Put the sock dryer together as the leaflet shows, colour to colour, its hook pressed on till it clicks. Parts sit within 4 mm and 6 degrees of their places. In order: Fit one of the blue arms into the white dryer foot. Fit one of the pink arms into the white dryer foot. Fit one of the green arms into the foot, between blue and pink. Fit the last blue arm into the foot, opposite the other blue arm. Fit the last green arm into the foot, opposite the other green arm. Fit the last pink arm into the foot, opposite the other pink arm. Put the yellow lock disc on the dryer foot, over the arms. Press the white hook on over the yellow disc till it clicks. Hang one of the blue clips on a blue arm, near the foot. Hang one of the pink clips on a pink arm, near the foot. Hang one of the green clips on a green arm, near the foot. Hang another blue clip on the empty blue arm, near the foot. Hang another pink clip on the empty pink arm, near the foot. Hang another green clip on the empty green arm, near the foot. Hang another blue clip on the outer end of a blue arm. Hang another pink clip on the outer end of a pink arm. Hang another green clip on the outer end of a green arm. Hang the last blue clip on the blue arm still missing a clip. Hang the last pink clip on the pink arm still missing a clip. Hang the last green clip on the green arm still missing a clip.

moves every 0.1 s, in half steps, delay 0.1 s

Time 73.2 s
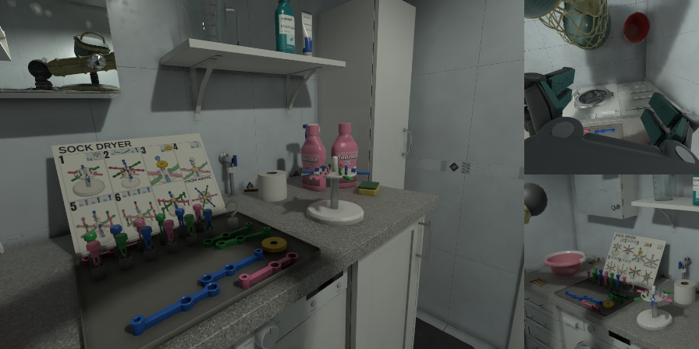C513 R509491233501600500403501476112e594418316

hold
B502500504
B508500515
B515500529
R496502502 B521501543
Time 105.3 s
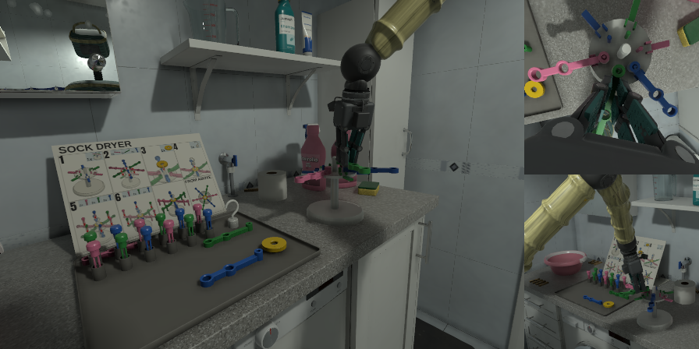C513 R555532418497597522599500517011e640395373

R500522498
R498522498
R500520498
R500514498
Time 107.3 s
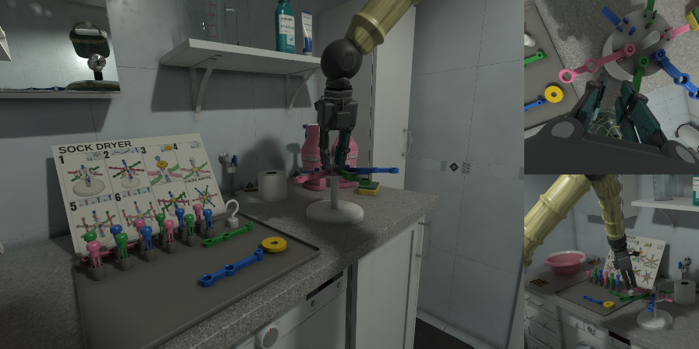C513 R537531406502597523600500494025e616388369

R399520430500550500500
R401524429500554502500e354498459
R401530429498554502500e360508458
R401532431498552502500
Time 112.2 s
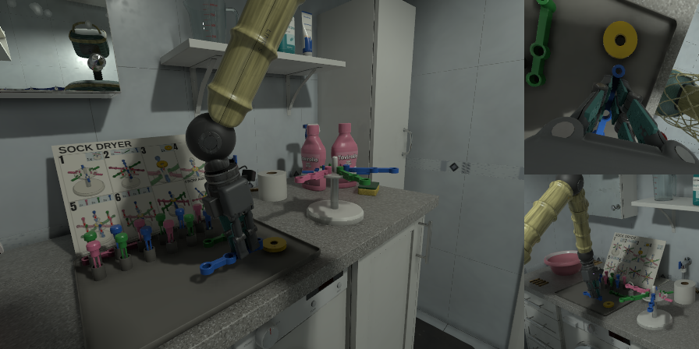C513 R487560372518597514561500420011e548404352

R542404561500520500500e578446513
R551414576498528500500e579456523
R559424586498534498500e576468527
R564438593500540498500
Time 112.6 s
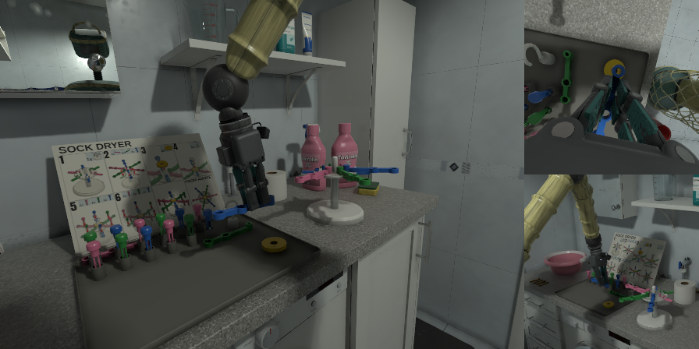C513 R496540386519598510546500411011e565394356

R564448597500544498500
R566456599500548498500
R569462603502550500500
R566468601502548500500
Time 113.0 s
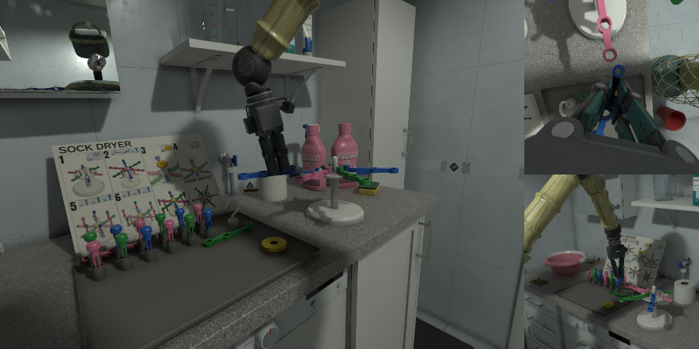C513 R511529407522598502513499401011e579393363

R566470597500546498500
R561478589500540498500
R554488582502534500500
R549498573502528500500
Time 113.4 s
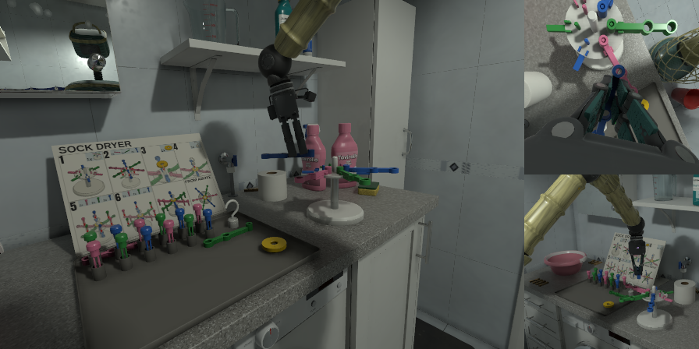C513 R525523428522597495480499402011e587396369

R544508561502520498500
R532520547502512498500
R520528532500508500500
R510528517
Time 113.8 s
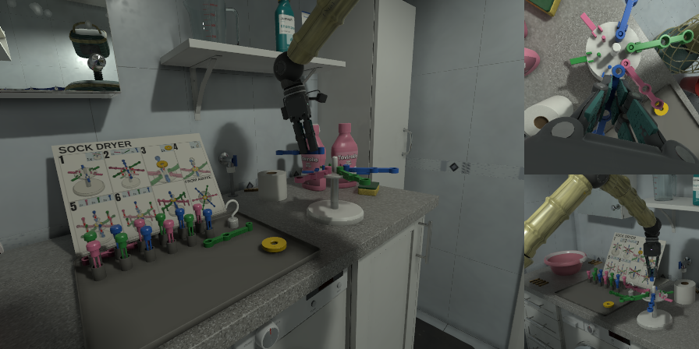C513 R534526440522597492467500406011e590401375

R505524505502502500500
R500514500
R498506498
R500502498
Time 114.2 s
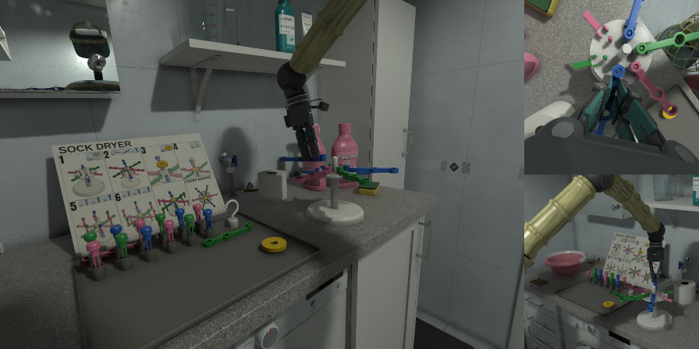C513 R535531442521597492465500406011e589403376

hold
hold
hold
hold
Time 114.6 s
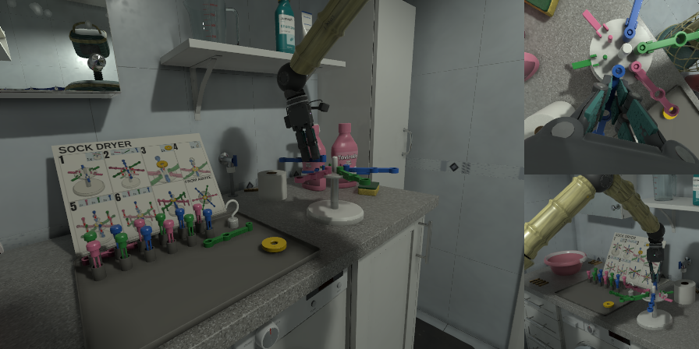C513 R535531442521597492465500406011e589403376

hold
R498498498
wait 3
R500504496498500500500
R501510494
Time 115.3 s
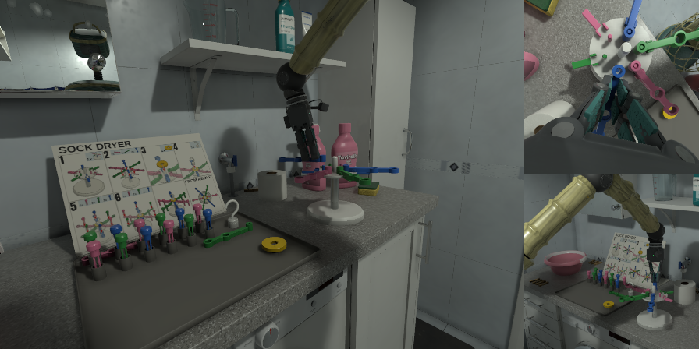C513 R534531442521597492465500406011e589403376

R502518496498500500500
R500522498
R498522498
R498518496
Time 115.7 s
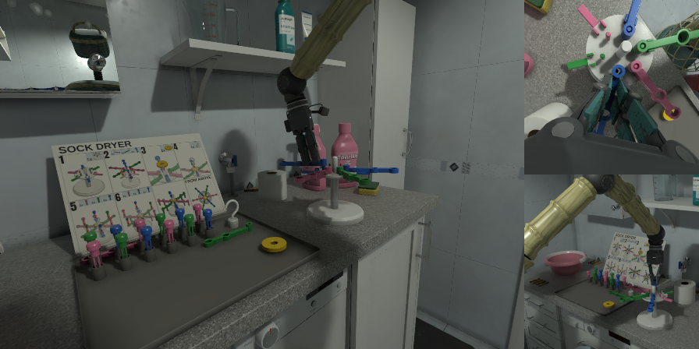C513 R535535441521597491465499406011e588406378

R500514498
R500512498
hold
hold
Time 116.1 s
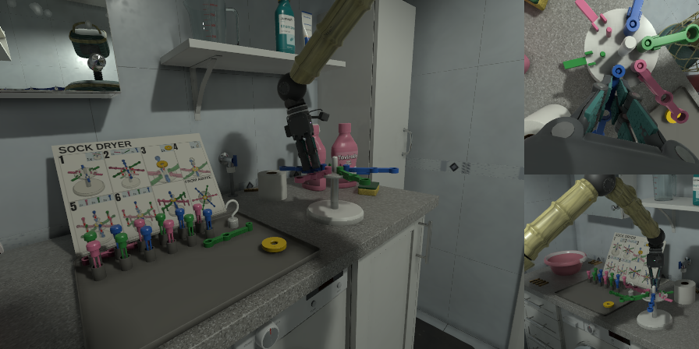C513 R535538441521597491465499406011e588407379

R498500498500500500510
R498500498500500498507
R500500498
R500498498500500500500
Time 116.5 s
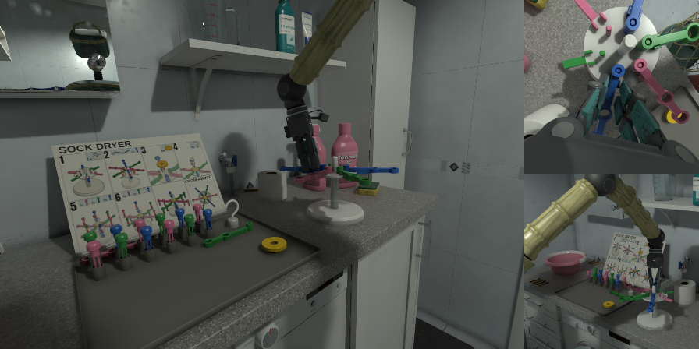C513 R535538441522597491465499406019e587407378

R500496498
R500482498
R496468497
R480462488500494500500
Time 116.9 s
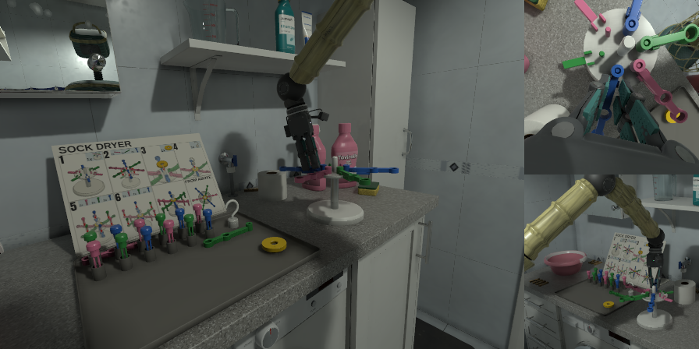C513 R535536441522597491465499406019e588405377

R463468476500486500506
R437490461500474500500
R418512451500462500500e445502478
R405528445502452500500e435510480
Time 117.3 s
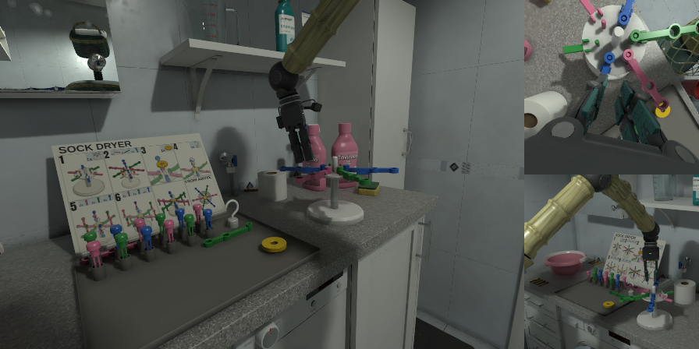C513 R524532435522597494479499402025e581403373

R402536441502444500500e438516483
R404542441500440500500e440522487
R407546443500440502500e440526487
R407550445500444502500
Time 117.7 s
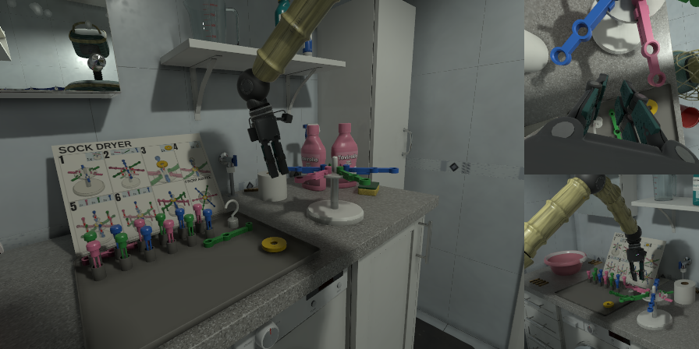C513 R503540423523597505522499402025e567408370

R409554444500448502500
R417558449500458502500
R430558458500468502500
R450554470500480502500
